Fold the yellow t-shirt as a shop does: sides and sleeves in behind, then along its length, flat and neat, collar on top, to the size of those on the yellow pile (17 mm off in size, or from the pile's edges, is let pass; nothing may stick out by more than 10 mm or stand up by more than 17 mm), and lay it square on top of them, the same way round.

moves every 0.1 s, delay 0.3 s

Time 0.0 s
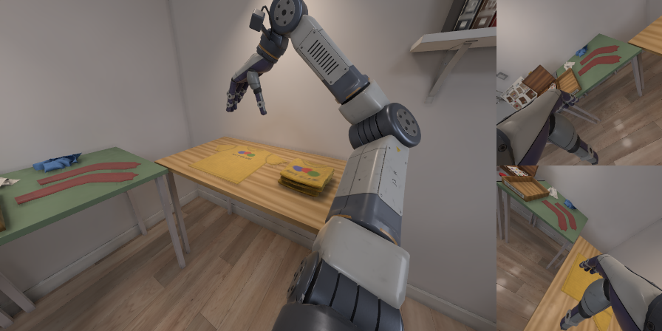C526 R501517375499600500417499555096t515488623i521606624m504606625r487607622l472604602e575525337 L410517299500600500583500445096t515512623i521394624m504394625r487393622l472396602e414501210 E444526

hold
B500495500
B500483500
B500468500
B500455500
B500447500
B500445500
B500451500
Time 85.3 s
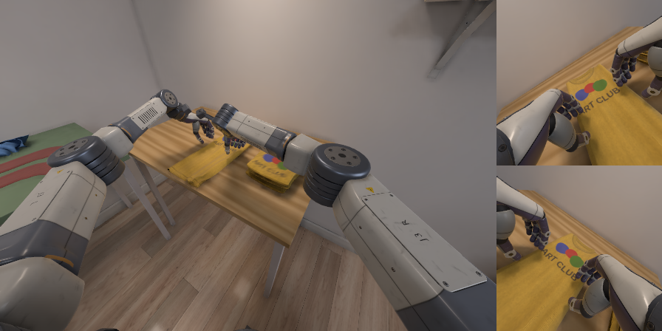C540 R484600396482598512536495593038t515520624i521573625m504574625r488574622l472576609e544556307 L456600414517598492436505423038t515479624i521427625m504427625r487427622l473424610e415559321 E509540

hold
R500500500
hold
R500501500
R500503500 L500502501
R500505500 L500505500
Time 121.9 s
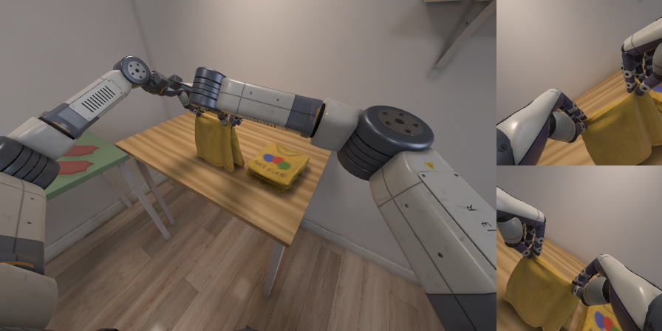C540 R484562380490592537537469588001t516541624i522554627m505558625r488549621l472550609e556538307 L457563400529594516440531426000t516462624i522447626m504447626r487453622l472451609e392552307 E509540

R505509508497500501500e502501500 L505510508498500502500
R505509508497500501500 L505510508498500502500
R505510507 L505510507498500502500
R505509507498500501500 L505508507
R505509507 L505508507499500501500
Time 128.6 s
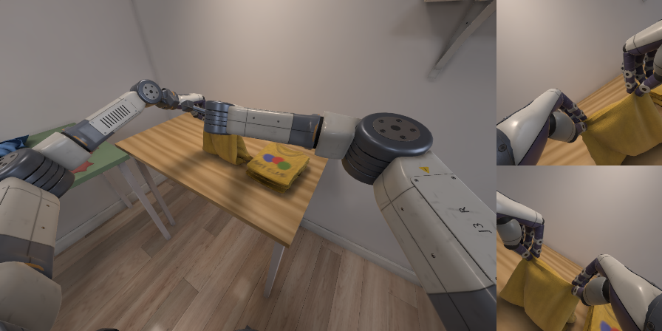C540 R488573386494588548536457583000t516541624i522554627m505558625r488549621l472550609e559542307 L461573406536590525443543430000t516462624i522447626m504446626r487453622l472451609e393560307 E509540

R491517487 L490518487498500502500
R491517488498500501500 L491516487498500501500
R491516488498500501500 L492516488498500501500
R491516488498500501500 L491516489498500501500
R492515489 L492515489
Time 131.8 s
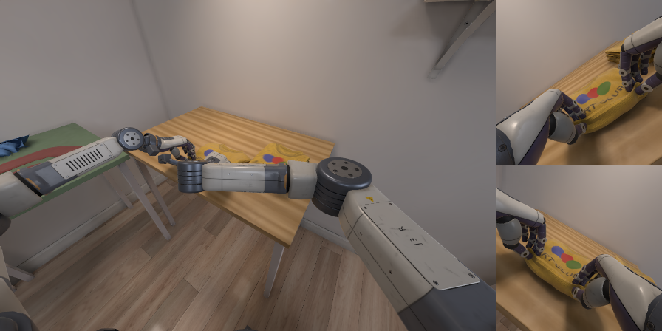C540 R471605363489592537537469587009t516537623i522559626m504564625r487561622l471563610e549565308 L444605383529594515440531426010t516465624i521441626m504438625r487439622l471437610e376566287 E509540

Ri500498500 Li500501500m500501500
L499500499
hold
hold
R499499499 L500499500
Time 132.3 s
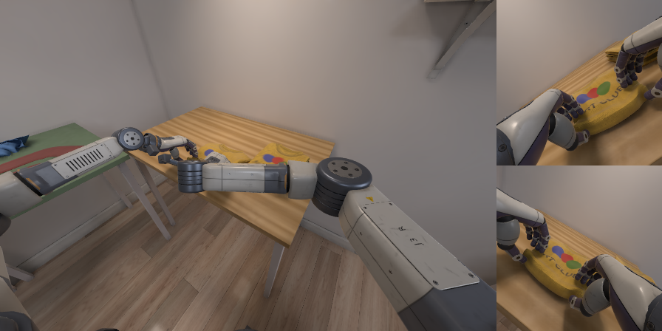C540 R471605363489592537537469587031t515524624i521570625m504570625r487569622l472572609e549565308 L444605383529594515440531426031t515476624i521430625m504430625r487430622l472428609e376566287 E509540

hold
L500499500
R500499500 L500499499
hold
R500498500 L500498500
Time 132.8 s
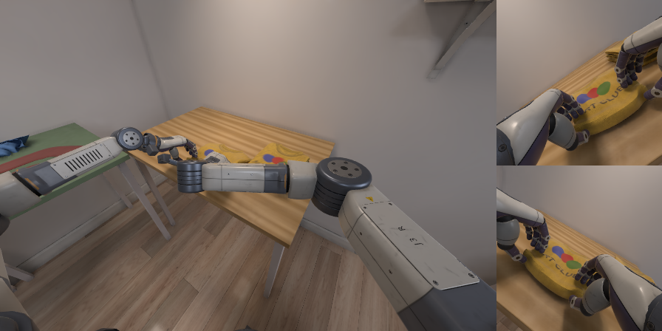C540 R471604363489592537537469587030t515524624i521569625m504570625r487569622l472572609e549564308 L444604382529594515440531426030t515476624i521430625m504431625r487430622l472428609e375565286 E509540

R500497500500499500500 L500497500500499501500
R500494500499498500500 L500493500
R501490500498497500500 L500490500499499501500
R501487501498496500500 L501487501499498502500
R501485502497496499500 L501485501499498502500
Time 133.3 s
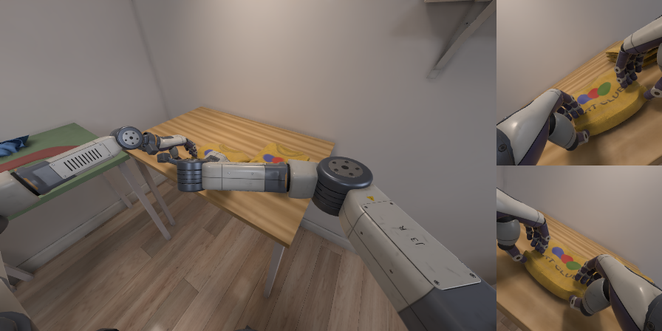C540 R471603363489592537537469588030t515524624i521569625m504570625r487569622l472572609e549564308 L444603382528595516440530426030t515476624i521430625m504431625r487430622l472428609e375565286 E509540

R501485502497495499500 L501484501498498502500
R500486501497495500500 L501486500498498503500
R501488501497495500500e506491501 L501489501498497503500
R502491502497494499500e506492501 L501492502499497502500
R504494506497494499500e508493501 L503494506499497502500
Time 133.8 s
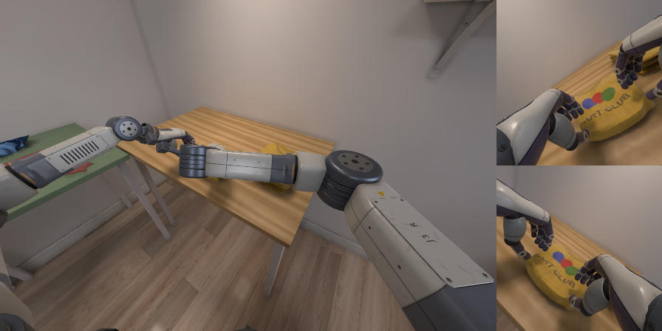C540 R471596363487594532529473592030t515524624i521569625m504570625r487569622l472572609e552561308 L444596383525596514442526423030t515476624i521430625m504431625r487430622l472428609e376563287 E509540

R506496510497494499500 L506495509498497503500e507495511
R510496515497494499500 L509496515498497503500
R513497518497494499500 L511497519498497503500
R515498520497494499500 L513498521499496503500
R516498523497494499500 L514498523499496503500
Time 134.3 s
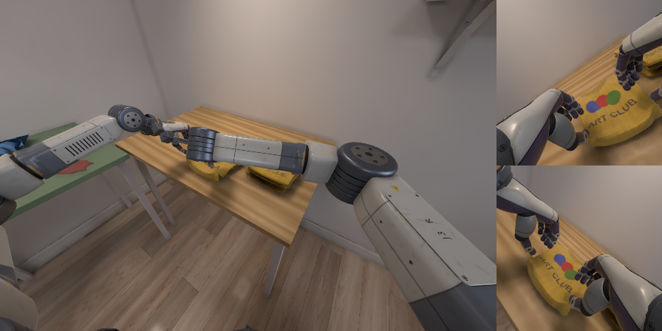C540 R473592366486596525519478596030t515524624i521569625m504570625r487569622l472572609e556556309 L446591385519597512445521419030t515476624i521430625m504431625r487430622l472428609e378561291 E509540

R516498524497494499500 L514498524499496503500
R516499523497494499500 L514498524498496503500
R516499522497494498500 L513499523499497503500
R514499520498494498500 L513499520499497502500
R512500518498494498500 L511500518499496502500
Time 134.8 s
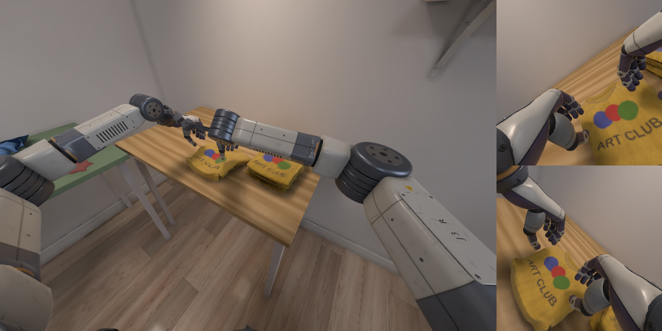C540 R481591377485597518508484598030t515524624i521569625m504570625r487569622l472572609e562556309 L452590397513599511450516415030t515476624i521430625m504431625r487430622l472428609e388559303 E509540

R512501517498494498500e503486500 L511501517499496502500e511497509
R511503516498494498500e501487500 L510504516499497503500e519494514
R512503516498495498500 L510504515498497503500
R510507515498495498500 L510506515498497503500
R510508515498495498500 L509508515499497502500
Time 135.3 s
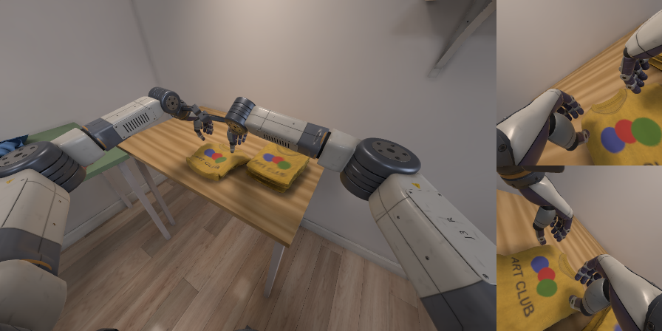C540 R488590387488599512496488599030t515524624i521569625m504570625r487569622l472572609e564554308 L459590407509599509454512412030t515476624i521430625m504431625r487430622l472428609e399557312 E509540

R509508515498494498500 L509508515499498502500
R510509515498494497500 L509509514499498502500
R509511514499494497500 L509510513499497502500
R509511513499495497500 L509511513499497502500
R506508509499496498500 L506508509500498502500
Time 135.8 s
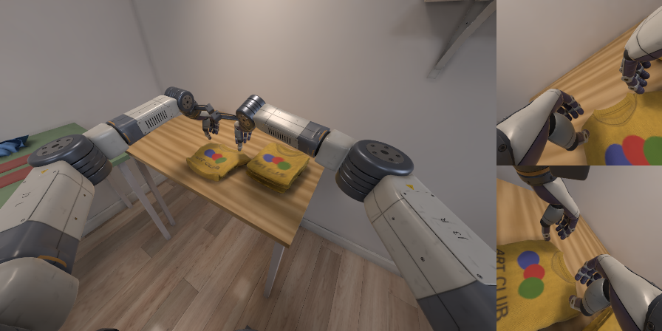C540 R494595395490599506485493599030t515524624i521569625m504570625r487569622l472572609e562555309 L464595415504600506458507409030t515476624i521430625m504431625r487430622l472428609e410557318 E509540

R503503504 L503503504500499501500
hold
hold
hold
R500502500 L498502500
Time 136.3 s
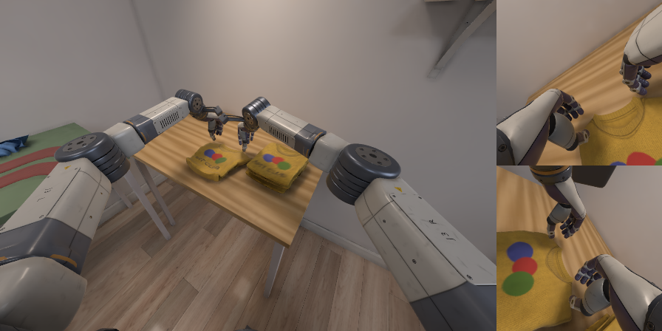C540 R497598399494600504479495598030t515524624i521569625m504570625r487569622l472572609e557557309 L466598419501600504461505408030t515476624i521430625m504431625r487430622l472428609e418558322 E509540

R500503498 L496503499
R500504497 L495504499
R500504497500501499500 L496503499
R500504497 L496504499
R500504497499500499500 L496504499
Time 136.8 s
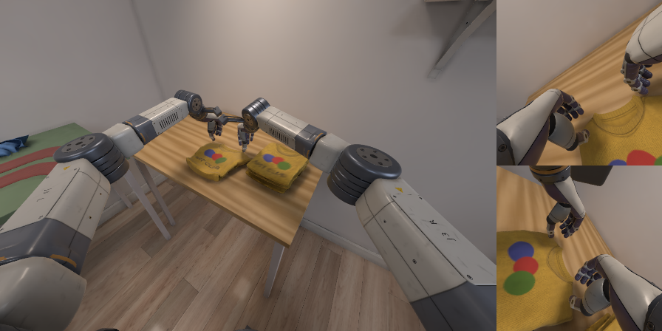C540 R497599399494600504479495598030t515524624i521569625m504570625r487569622l472572609e558557309 L465599419501600505461505408030t515476624i521430625m504431625r487430622l472428609e418558322 E509540

R501505497 L496504499499500500500
R500505497 L496504499
R500504498 L497505499
R499504498 L497505499
R500505498 L497505499
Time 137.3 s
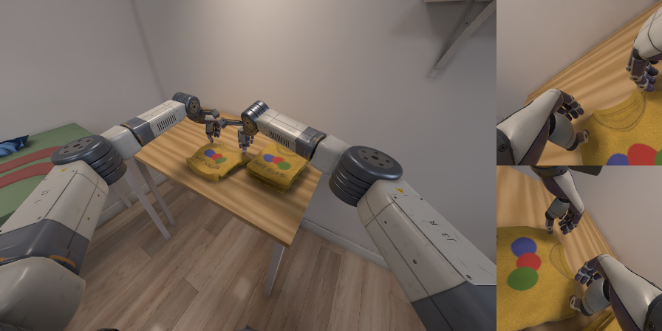C540 R497601397495600503479496598030t515524624i521569625m504570625r487569622l472572609e559558309 L463601419502600504461504408030t515476624i521430625m504431625r487430622l472428609e416559321 E509540

R500506498 L497505499
R500505499500501499500 L498506499
R500505499 L499506499
R500506499 L499506500
R500506499 L499505500
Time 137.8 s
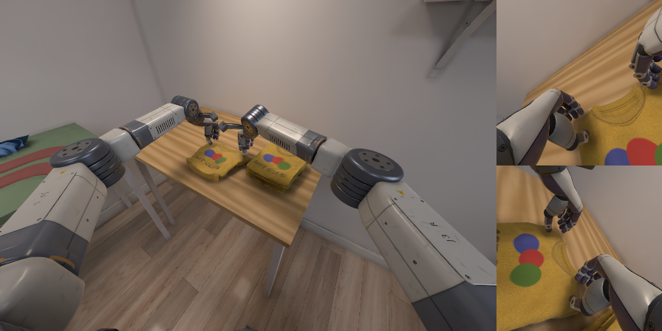C540 R497604396495600503479496598030t515524624i521569625m504570625r487569622l472572609e560560309 L462604418501600504461504408030t515476624i521430625m504431625r487430622l472428609e415560321 E509540

R500506500 L500506500
R500506500 L500506500
R499506500 L500506500
R499506500 L500506500
R500506500e500500500 L500506499
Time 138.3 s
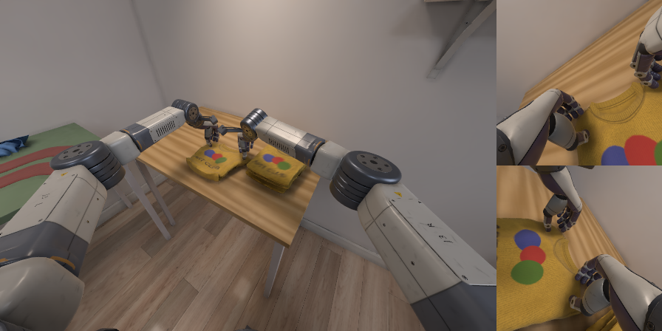C540 R497607396496600503480496598030t515524624i521569625m504570625r487569622l472572609e560561309 L461607418502600504461504408030t515476624i521430625m504431625r487430622l472428609e415562320 E509540

R500506500e502499499 L500506500
R500506500 L500507500
R500508500 L500508500e500500501
R500500501 L500500501e499498499
Rt500499501
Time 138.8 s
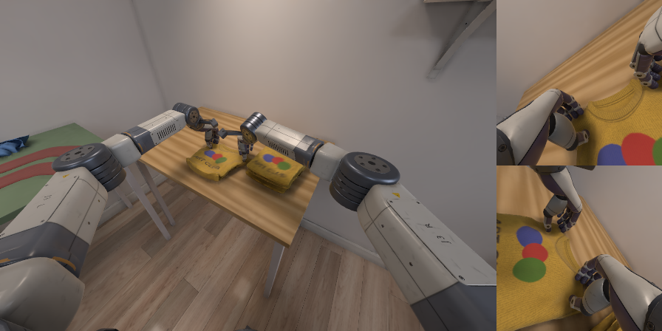C540 R497609396496600503480496598030t515525624i521569625m504570625r487569622l472572609e560561309 L461609418502600504461504408030t515476624i521430625m504431625r487430622l472428609e415563321 E509540

Lt501501501
hold
Rt500499500
hold
R500502501 L500502501
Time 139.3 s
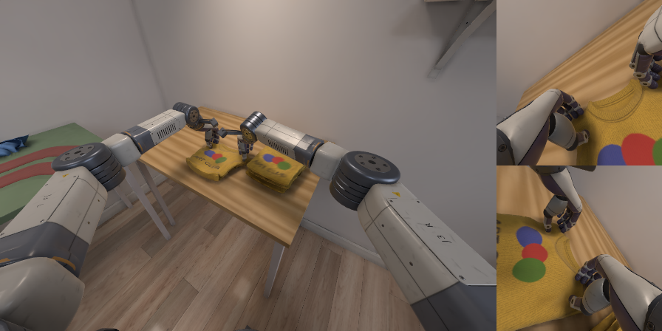C540 R497609396496600503480496598030t515525625i521569625m504570625r487569622l472572609e560561309 L462609418501600504461504408030t515476624i521430625m504431625r487430622l472428609e415563320 E509540

R501503500 L500503501
R500503500t499499500
R500504501
L499504500
hold
L500504501
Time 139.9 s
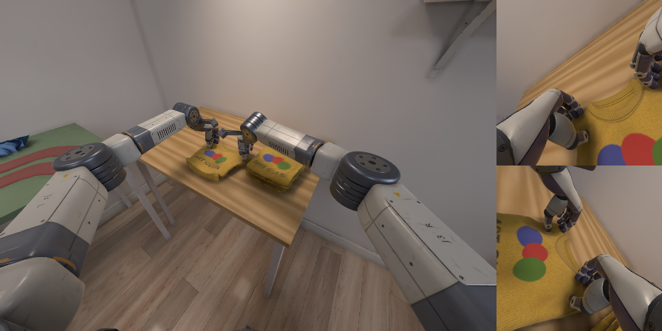C540 R497609396496600503480496598029t515525624i521569625m504570625r487569622l472572609e560562309 L462609418501600504461504408030t515476625i521430625m504431625r487430622l472428609e415563321 E509540

R500504501t499498501
L500505501
Lt501501500
hold
R501505501
Lt501501500
Rt500505500i500496500m500495500r500494500l500495500 Lt500495500i500505500m500505500r500505500l500505500
hold
Rt500506500i500496500m500495500r500494499l500495500 Li500505500m500505500r500505500l500505500
Rt500506499i500496500m500495500r500494499l500494500 Lt501495500i500505500m500505500r500505500l500505500
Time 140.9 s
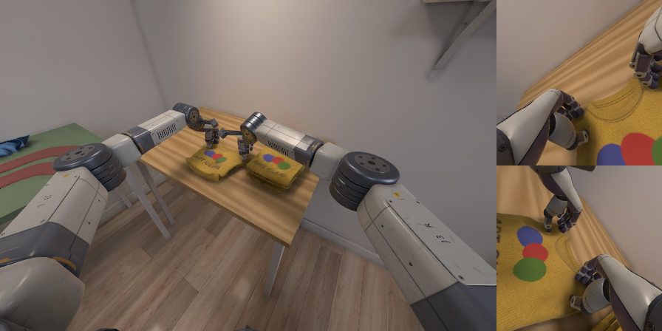C540 R497609396496600503480496598029t515525625i521569625m504570625r487569622l472572609e560562309 L461609418501600504461504408030t515475624i521430625m504431625r487430622l472428609e415563321 E509540

R500504502t500506499i500496500m500495500r500494500l500494500 Lt501495500i500505500m500505500r500505500l500505500
Rt500505500i500495500m500495500l501494500 L500505502i500505500m500505500r500505500l501505500
R500504502t500504500i500495500m500495500r500495500l501494500 Lt500494500i500505500m500505500r500505500l501505500
R500505502t500504500i500495500m500495500r500494500l500494500 Lt500494500i500506500m500505500r500505500l500505500
Rt500505500i500495500m500495500l500494500 Lt500493500i500506500m500505500r500506500l500505500
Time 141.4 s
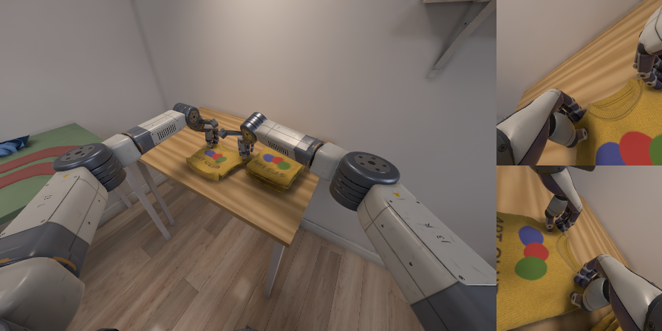C540 R497609396496600503480496598016t515531624i521563625m504562625r487560621l472563609e560562309 L461609418501600504461504408017t515471625i521438625m504439625r487438622l472437609e415563321 E509540

Rt500505500i500495500m500495500r500495500l500494500 L499506502t501492499i500506500m500505500r500506500l500505500
Rt500506500i500494500m500495500r500494500l500494500 L499506502t501497499i500507499m500505500r500506500l500505500
Rt500507500i500494500m500495500 Li500508499m500506500r500506500l500505500
Ri500493499m500494500 Li500507498m500506499l500505500
R500505502t500506498i500496498m500498499 Lt501489497m500503498
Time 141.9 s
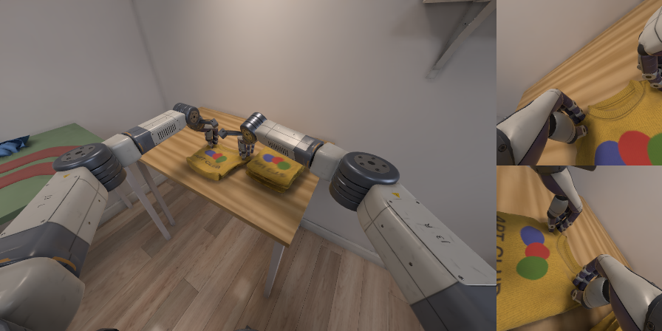C540 R497609396496600503480496598004t515536625i521556626m504554625r487552622l472553610e560562309 L462609418501600504461504408007t514467626i521445626m504445626r487447622l472444609e415563321 E509540

Rt501521493i499488496m501494497 Lt503474491i498512495m501506496
R500505501t503535484i498482492m501490494 Lt505461482i498518491m501509494
Rt505544477i498478489m501487493 Lt506458479i498520490m501511494
hold
Rt506531481
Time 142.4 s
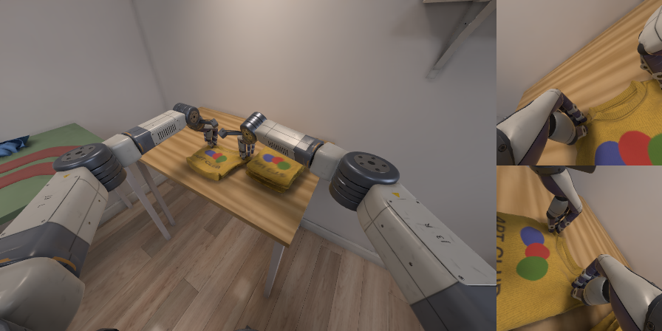C540 R497609396496600503480496598000t515537626i521551626m504551626r487547622l472549610e560562309 L462609418502600504461504408002t514467625i521451625m504449626r487452622l472451609e415564321 E509540

Li498522489
R500503501m498490495
R500504501
R500504501
hold
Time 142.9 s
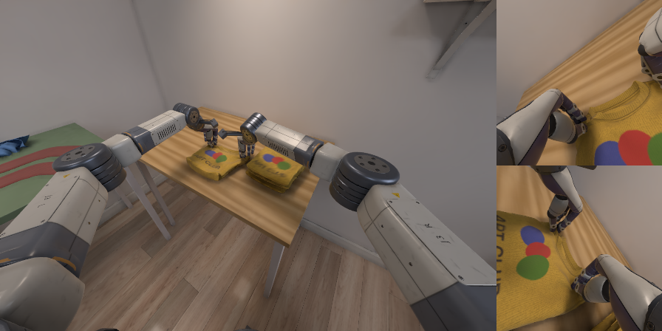C540 R497610396496600503480496598000t515550622i522548625m507548625r487547622l472549610e560562309 L462609418502600504461504408001t515464625i521449626m506449626r487452622l472451609e415563321 E509540

R500504501t506529482
R500505501
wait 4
R501499500500500500500 L499501501
R500493500501500500500 L499495500501500500500
R500487500502500500500 L499489499502500499500
R499482498502501501500 L498483498503500499500
R499479496503501501500 L498479497503500499500
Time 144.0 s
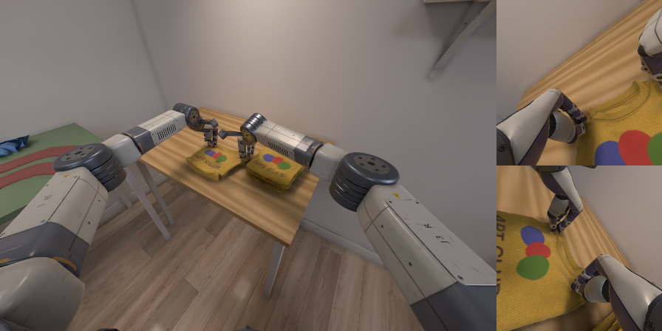C540 R497610396496600504480496598000t514550622i521548625m505548624r487547622l472549610e560562309 L462609418502600504461504408000t515464625i521449626m506449626r487452622l472451609e415563321 E509540

R499478497503501501500 L498477497503501498500
R499476497503501501500 L498477496503501498500
R498475496504501501500 L497476496503500498500
R497473494504501500500t502504498i499497498m500500499r500504500l500504500e508484498 L497473495504500498500
R497473493504501500500t501501499i500499500m499501500 L497472493504500498500
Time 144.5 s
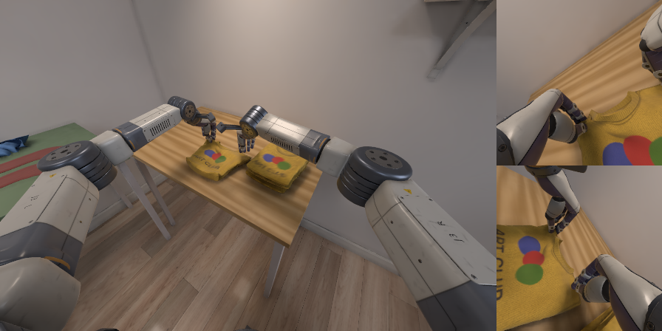C540 R497600395495600508481491598000t514550622i521548625m505548625r487547622l472549610e564558309 L461600417503600509461509408000t515464625i521449626m506448626r487452622l472451609e410561319 E509540

R496472493505502501500r500503500 L496473492504500498500e486490493
R495472492505502501500t500500499i501499500m499501501 L495472491505500498500e485489491
R494470489505502501500t499494500i501501500m499503502 L494471489505500498500e484490490
R494470487506502501500 L493470487505500498500
R493469486506502501500t499496500m499503502 L492469486505500498500
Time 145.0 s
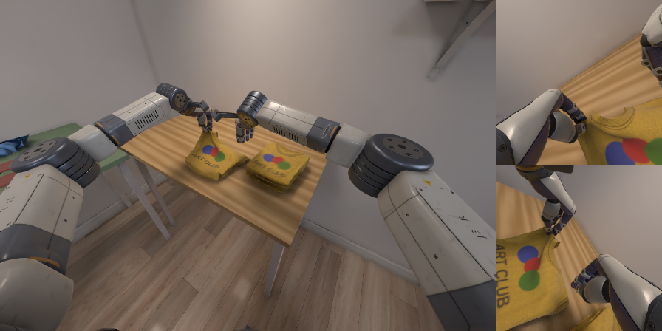C540 R495586392494599516484483597000t513550622i522550626m504549624r487551622l472553609e567551308 L459587414507599516461517409000t515464625i521448626m506448626r487452622l472451609e404557315 E509540

R492470486506502501500i501503501 L492469486506500498500
R491469485506502501500t499497500 L491468485506500497500
R491467484506502501500t498497500i502504501e499482497 L491469484505500497500
R491467484506502500500m499504502e498479496 L491468484505500497500
R491467484506502500500e496480496 L491467484505500498500
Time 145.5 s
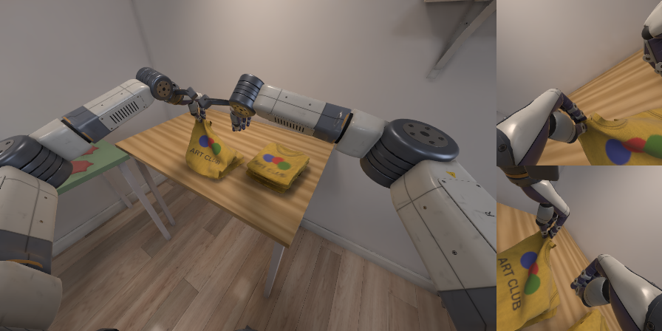C540 R492571386493596527488473595000t513547621i523548625m503548624r487551622l472553610e570543307 L456571408510596526462528412000t515463624i521448626m506448626r487452622l472451609e395553309 E509540

R491467484505502500500t498497500e496481495 L491467484505500498500
R491466484505502501500t498497500m499504502e494481495 L491466485505501498500
R492466485505502501500i502505502m499503502 L491466485505501498500
R492466485505502500500 L491465485505500498500
R491466485505502500500 L491465485504500498500e492489489
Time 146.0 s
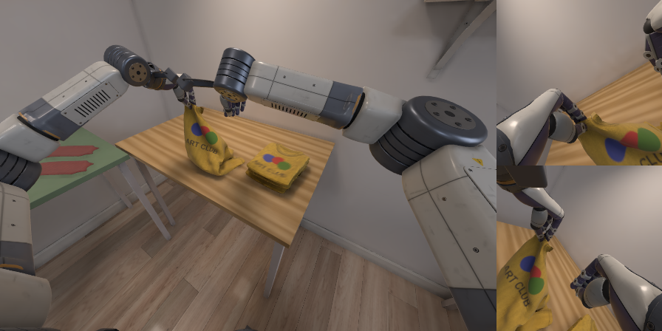C540 R487553378493592538492462592000t513546620i523547625m502550625r487551622l472553610e568533305 L451553400515592535464538415000t515463624i521448626m506448626r487452622l472451609e388549302 E509540

R490466484505502500500t502512496i499495499m501495498e490478492 L491466484504500498500e493490490
R491468484505502500500t504525488i497487494m502491495e492471488 L490468484504500498500e493493491
R491469483504502500500t505530484i497484492m502490494e492464483 L491470483504500498500
R490472483504502500500t503518491i497493497m502492495e491462479 L490472483504500499500
R489475483503501500500t501500501i500499500m501498499e490466479 L490475483503500499500
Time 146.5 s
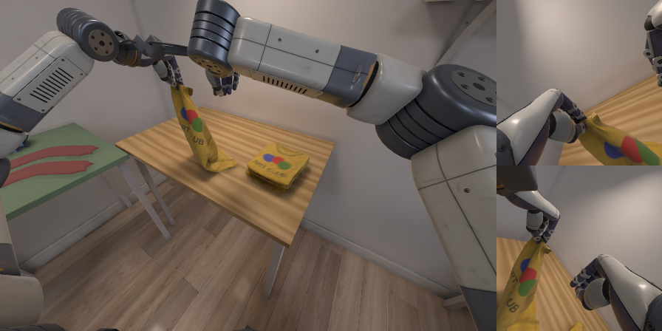C540 R482534370494588546495453588000t511546620i525549625m501552627r487551622l472553610e564523302 L446534392518589543465547419000t515463624i521448626m506448626r487452622l472451609e383545297 E509540

R489478482503501500500t501491505i503501500m501499500e490474483 L489477482502500499500
R489479481502502500500t498484509i500506502m500502502e489482487 L489479481502500499500
R488482480502501500500t498484508i500506502m500502501e488487489 L488482481502500499500
R487484481502501500500i501505501e488484486 L488483481502500499500
R488485481502501500500e488481483 L488485481502500499500
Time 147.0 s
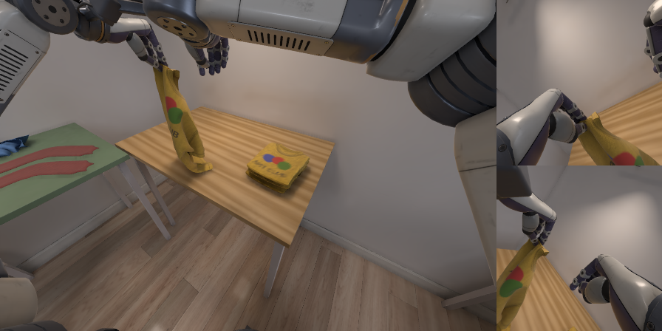C540 R477520361495585553498447585000t513560615i524544623m502549625r487551622l472553610e560506292 L441520383520585548466552422000t515463624i521448626m506448626r487452622l472451609e380543292 E509540

R488487481502501500500t497486506e489484485 L488487481
R490489482501501500500t497486506 L489489482
R490490484501501500500i501503501 L490491484501500500500
R491492486 L491492486
R493494488i502503501e492491489 L493493488
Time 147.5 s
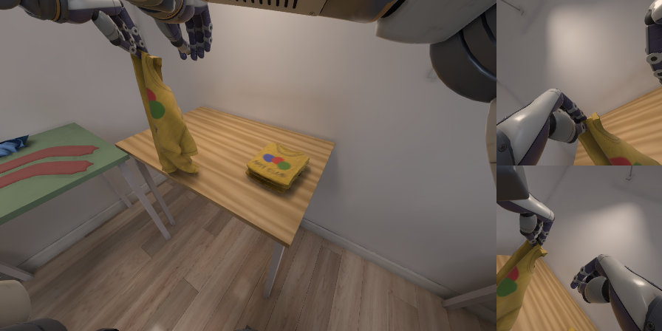C540 R470511351497583556500444583000t514557617i524548624m502549625r487551622l472553610e554497285 L435512373522583551468556424000t515463624i521448626m506448626r487452622l472451609e376542286 E509540

R496497493e495492491 L496496493
hold
R500500501
Rm500502500
Rt496489504
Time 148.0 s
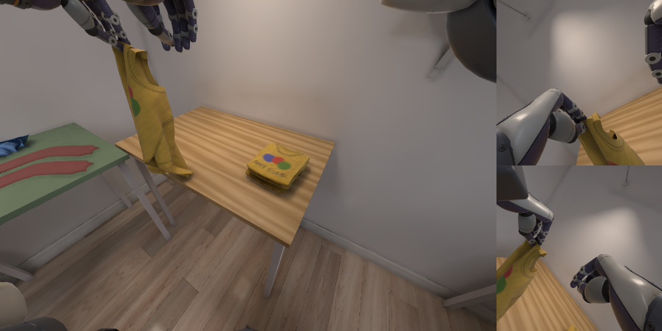C540 R466507344497582557501443582000t514556618i525549624m502549625r487551622l472553610e550493280 L430508367522582552468557424000t515463624i521448626m506448626r487452622l472451609e374542282 E509540

hold
hold
hold
Rm500501501
hold
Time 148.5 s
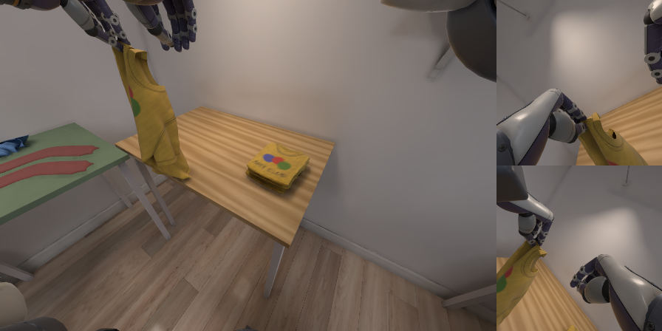C540 R466507344497582557500443582000t514555619i525550624m503549625r487551622l472553610e549493280 L430508367522583552467556424000t515463624i521448626m506448626r487452622l472451609e374542282 E509540

hold
hold
hold
hold
hold
